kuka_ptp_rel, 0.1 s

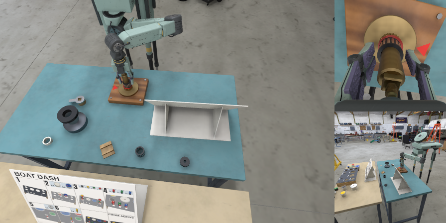R joints -84 100 70 130 69 97 120, 553 97 105, 0 -1 -100, 19 -98 1, 55. Torso joints 615. Base. Camera 1204 422 858, -52 -8 -85, -10 99 -3

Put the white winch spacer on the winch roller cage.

PTP_REL {A1 0.29, A2 1.37, A3 -2.54, A4 -1.77, A5 -2.45, A6 1.63, A7 0.33}
